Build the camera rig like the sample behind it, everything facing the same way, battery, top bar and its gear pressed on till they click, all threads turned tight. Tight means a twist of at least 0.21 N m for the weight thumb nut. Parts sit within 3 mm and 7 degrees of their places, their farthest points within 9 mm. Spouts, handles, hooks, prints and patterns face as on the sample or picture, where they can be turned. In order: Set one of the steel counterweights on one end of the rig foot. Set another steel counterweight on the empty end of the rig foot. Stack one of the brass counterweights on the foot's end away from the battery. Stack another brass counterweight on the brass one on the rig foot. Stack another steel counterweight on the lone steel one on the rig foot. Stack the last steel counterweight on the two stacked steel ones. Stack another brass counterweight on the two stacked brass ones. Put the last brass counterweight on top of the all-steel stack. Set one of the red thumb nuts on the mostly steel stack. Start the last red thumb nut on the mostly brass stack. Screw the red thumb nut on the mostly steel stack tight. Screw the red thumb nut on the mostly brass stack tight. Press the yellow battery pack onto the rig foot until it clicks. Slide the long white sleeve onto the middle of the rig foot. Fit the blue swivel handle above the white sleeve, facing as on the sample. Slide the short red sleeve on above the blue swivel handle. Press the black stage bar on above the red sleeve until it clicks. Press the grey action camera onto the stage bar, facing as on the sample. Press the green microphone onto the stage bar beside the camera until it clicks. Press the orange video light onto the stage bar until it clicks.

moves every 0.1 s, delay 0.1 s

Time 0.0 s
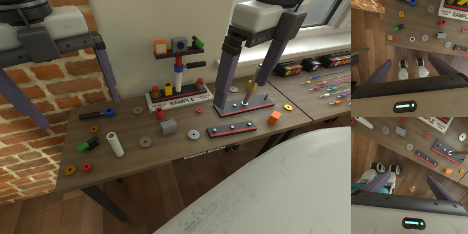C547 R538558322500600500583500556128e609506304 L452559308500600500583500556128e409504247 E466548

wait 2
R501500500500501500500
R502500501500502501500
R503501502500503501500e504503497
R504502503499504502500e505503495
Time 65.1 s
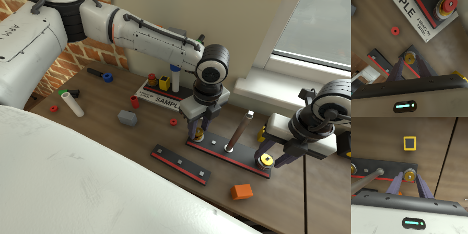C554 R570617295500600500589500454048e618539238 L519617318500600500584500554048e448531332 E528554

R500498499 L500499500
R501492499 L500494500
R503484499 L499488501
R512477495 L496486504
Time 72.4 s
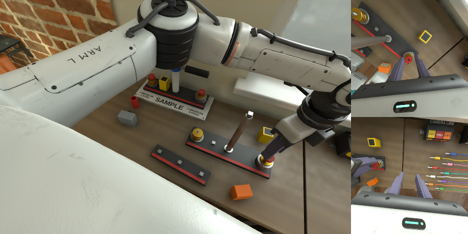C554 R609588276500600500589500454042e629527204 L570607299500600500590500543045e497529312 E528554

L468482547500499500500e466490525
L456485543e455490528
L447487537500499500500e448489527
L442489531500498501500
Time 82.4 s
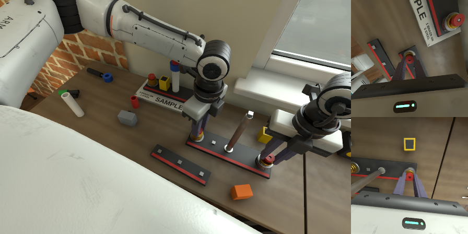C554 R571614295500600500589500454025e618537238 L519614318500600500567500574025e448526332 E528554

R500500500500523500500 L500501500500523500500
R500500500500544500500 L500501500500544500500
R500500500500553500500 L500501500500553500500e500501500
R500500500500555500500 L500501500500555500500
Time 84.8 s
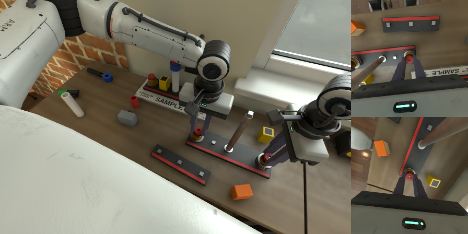C554 R570614295500600500526500597025e618544237 L519614319500600501412499547025e448528332 E528554

L500502499499555500500
R500500500500500500512 L500502499500551500512e500501500
L500502499500531500500
L500501500499511500500
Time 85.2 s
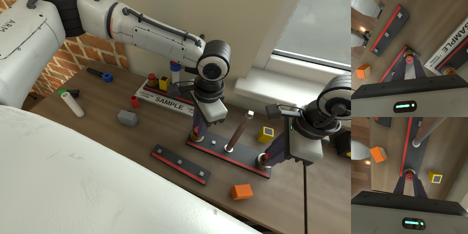C554 R571614295500600500535499594025e618545237 L520614318500600501473499596025e448527332 E528554

hold
hold
hold
R500500500500496500500 L500500500500496500500
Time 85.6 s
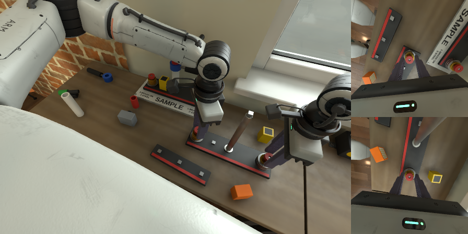C554 R571614295500600500535500593037e618545237 L519614318500600500483500599037e448528332 E528554

R500500500500476500500 L500500500500476500500
R500500500500454500500 L500500500500455500500e500499500
R500500500500444500500 L500500500500446500500
R500500500500442500500 L500500500500444500500
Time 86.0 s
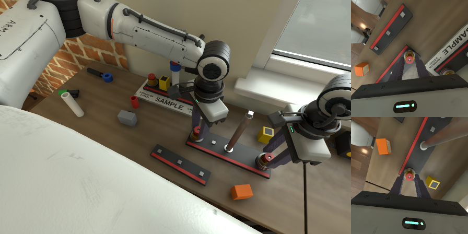C554 R570614295500600500500500600037e618544237 L519614318500600500450500586037e448528332 E528554

R500500500500442500500e501493501 L500500500500444500500e499498501
R500500500500442500500 L500499500500444500500
R500500500500442500500 L500499500500444500500
R500500500500442500500 L500500500500444500500e500500500
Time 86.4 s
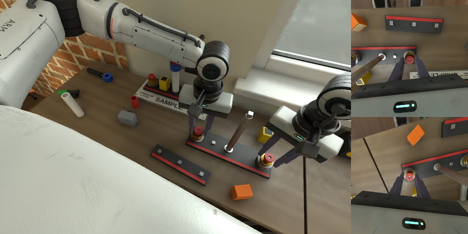C554 R571614295500600500431500572037e618542237 L519615318500600500405500530037e448528332 E528554

R500500500500442500500 L499500500500444501500
R500500500500442501500 L500500500500445501500e501498500
R500500500500442501500 L500500500500445500500
R501500500500442500500 L500500500500444500500e499498500
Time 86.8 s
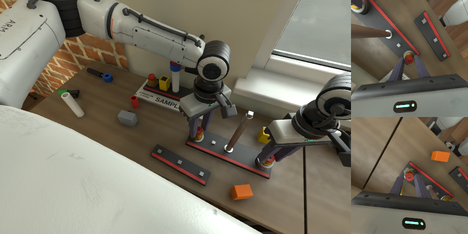C554 R570614295500600500402500481037e618541238 L519614318500600500420500440037e448528332 E528554

R500500500501442500500 L500500500500444500500
R499500500501442500500e500494501 L500499500500444500500
R500500500500442500500 L500500499500444500500e500499500
R500500500500442500500 L500500500500444500500
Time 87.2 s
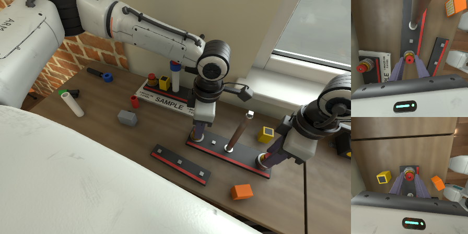C554 R570614295500600500442500418037e619539238 L519614318500600500482500402037e448527332 E528554

R500500500500442500500 L500500500500444500500e500498500
R500500500500442500500 L500500500500444500500
R500499500500442500500 L500499500500444500500
R500500500500442500500 L500500500499444500500e499498500
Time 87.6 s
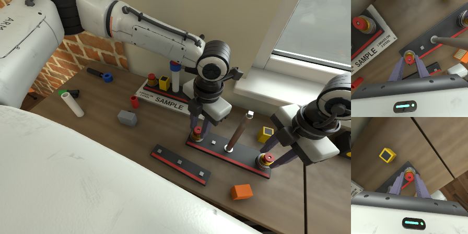C554 R570614295500600500537500407037e619537238 L519614318500600500570500429037e448527332 E528554

R500500500500442500500 L500500500499444500500
R500500500500442500500 L500500500500445500500
R500500500500442500500 L500500500500445500500e500499500
R500500500500446500463 L500500500500448500463
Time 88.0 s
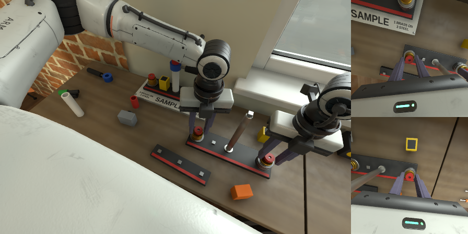C554 R570614295500600500591500459037e619537238 L519614318500600500600500495037e448527332 E528554

R500500500500466500500 L500500500500467500500
L500500500
hold
L500500500500500500500
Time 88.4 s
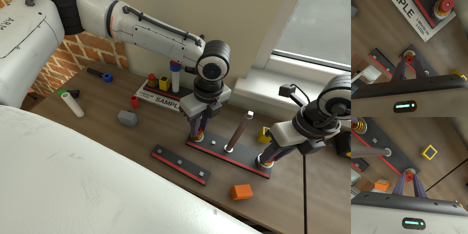C554 R570614295500600500598500521026e619536238 L519614318500600500585500553027e448527332 E528554

hold
hold
R500500500500524500500 L500500500500524500500
R500500500500549500500 L500500500500547500500e500499500
R500500500500557500500 L500500500500555500500
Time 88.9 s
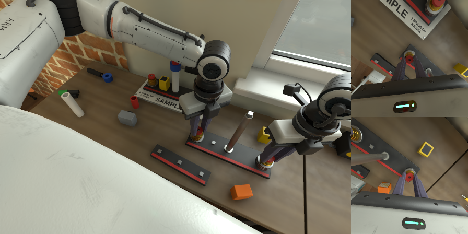C554 R570614295500600500600500496026e619537238 L519614318500600500595500531027e448527332 E528554

R500500500500558500500e500500500 L500500500500556500500
R500500500499558500500 L500500500500556500500
R500500500499558500500 L500500500500556500500e500499500
R500500500499558500500 L500500500500556500500
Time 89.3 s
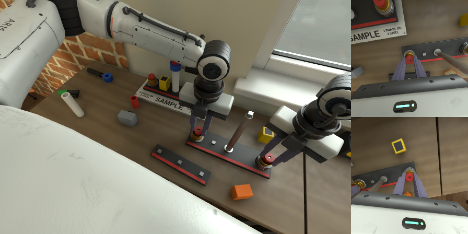C554 R570614295500600500561500421026e619537238 L519614318500600500586500449027e448527332 E528554

R500500500499558500500 L501500500500556500500
R500500500499558500500 L501500500500556500500e500499500
R500500500499558500500 L501500500500556500500
R500500500499559500500 L501500500500556500500
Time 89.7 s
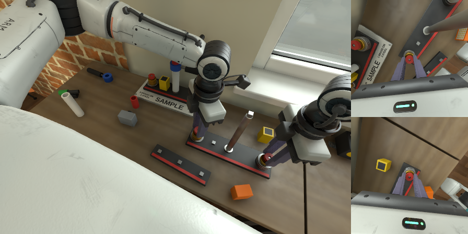C554 R571614295500600501477501403026e619539238 L519614318500600500519500402027e448527332 E528554

R500500500499559500500e500500501 L501500500500555500500e498500501
R500500500499558500500 L501500500500555500500
R500500500499558500500 L501500500500556500500e500499500
R500500500500558501500 L501500499500556500500
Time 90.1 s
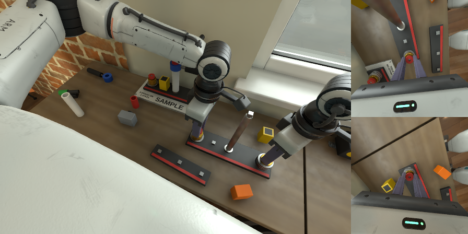C554 R571614295501600500416501446026e619540238 L519614318500600500448500415027e448527332 E528554

R500500500500558501500 L501500499500556500500
R500500500500558500500 L501500499499556500500e500499500
R500500500500558500500 L500500499499556500500
R500500500500558500500 L500500499500556500500
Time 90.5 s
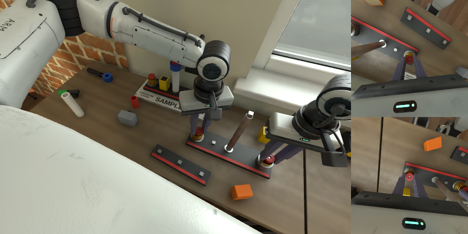C554 R571614295500600500405500531026e619541238 L519614318500600500402500483027e448527332 E528554

R500500500500558500500e500501499 L500500499500556500500e501500499
R500500500500558500500 L500500499500556500500
R500500500500558500500 L500500499500556500500
R500500500500558500500 L500500499500556500500e500501500
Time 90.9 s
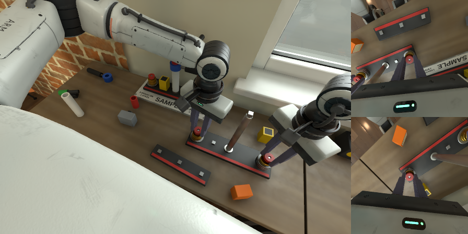C554 R571614295500600500463500593026e618543237 L519614318500600500422500562027e448527332 E528554

R500500500500554500511 L500500499500552500510
R500500500500534500500 L500500500500532500500
R500500500500512500500 L500500500500511500500
hold
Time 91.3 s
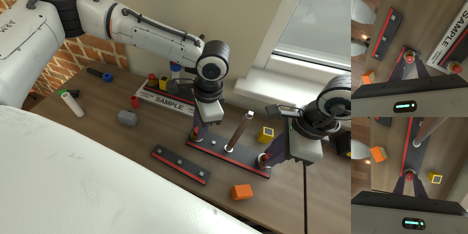C554 R571614295500600500536500593036e618545237 L519614318500600500481500598037e448528332 E528554

R500501500500496500500 L500500500500496500500
R500501500500475500500 L500500500500476500500e501497500
R500500500500453500500 L500500500500456500500
R500499500500444500500 L500500500500446500500
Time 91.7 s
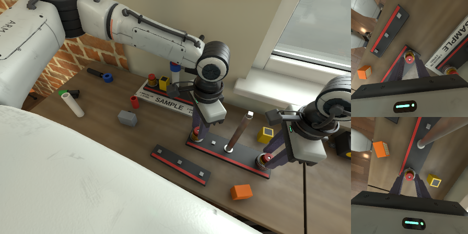C554 R571615295500600500511500599037e618545237 L520615318500600500458500591037e448528332 E528554

R500500499500442500500 L499500500500444501500e500500500
R500500500500442500500 L500500500500444500500
R500500500500442500500e501494501 L500500500500444500500e501498500
R500500500500442501500 L500500500500444500500
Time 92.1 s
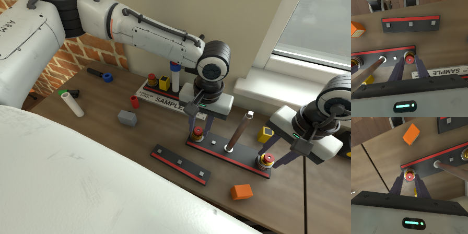C554 R571614295500600500431500572037e618543237 L519614318500600500404500529037e448528332 E528554

R500500500500442501500 L500500500500444500500
R500500500500442500500 L500500500500444500500e500498500
R500500500501442500500 L500500500500444500500
R500500500501442500500 L500500500500444500500
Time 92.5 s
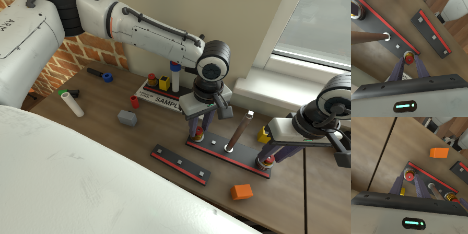C554 R570614295500600500400500492037e618541238 L519614318500600500415500447037e448527332 E528554

R500500500500442500500 L500500500500445500500e500499500
R499500500500442500500 L500500500500445500500
R500500500500442500500 L500500500499444500500
R501500500500442500500e499494501 L500500500499444500500e501499499
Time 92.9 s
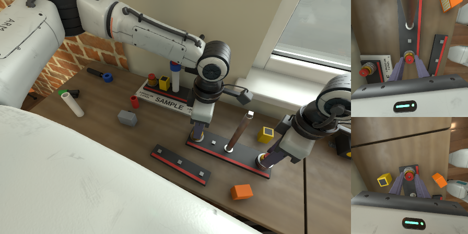C554 R570614295500600500443500418037e619540238 L519614318500600500483500402037e448527332 E528554

R500500500500442500500 L500500500500444500500
R500500500500442500500 L500500500500444500500
R500500500500442500500 L500500500500444500500e500500500
R500500500500442500500 L500500500500444500500
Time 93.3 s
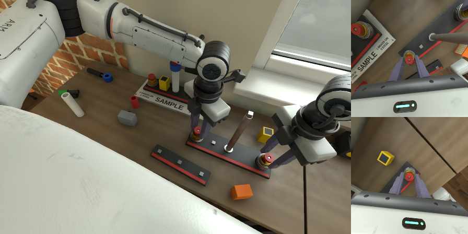C554 R571615295500600500527500404037e619538238 L519614318500600500563500422037e448527332 E528554

R500500500500442500500 L500500499500444500500e500499500
R500500500500442500500 L500500500500444500500
R500500500500442500500 L500500500500444500500e500498500
R500500500500442500500 L500500500499444500500
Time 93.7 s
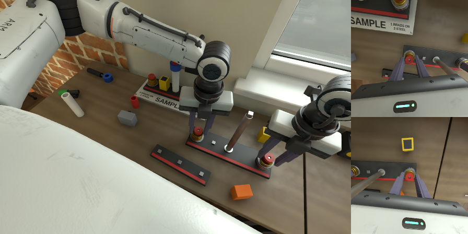C554 R571615295500600500586500449037e619537238 L519614318500600500599500485037e448527332 E528554

R500500500500446500463 L500500500500448500463
R500500500500467500500 L500500500500468500500e499498500
R500500500500489500500 L500500500500489500500
hold
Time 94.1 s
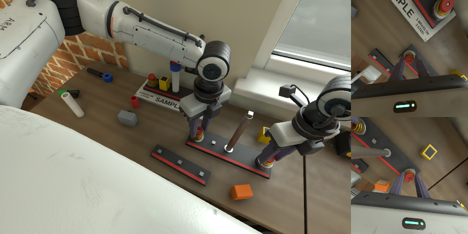C554 R570615295500600500598500520037e619537238 L519614318500600500585500553037e448527332 E528554

L500500500
R500500500500500500500
hold
hold
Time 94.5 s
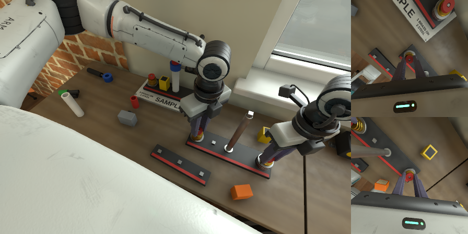C554 R571614295500600500598500520027e619537238 L519614318500600500584500554025e449526332 E528554

hold
hold
R500500500500524500500 L500500500500524500500
R500500500500549500500e500500500 L500500500500547500500
R500500500500557500500 L500500500500555500500
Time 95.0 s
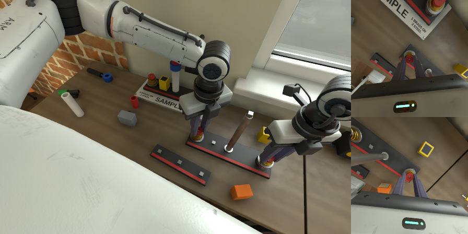C554 R571615295500600500600500495027e619537238 L519614318500600500595500531025e448527332 E528554

R500500500499558500500 L500500500500556500500e499498500
R500500500499558500500 L500500500500556500500
R500500500500558500500 L500500500500556500500
R500500500500558500500e500499500 L501500500500556500500e500500500
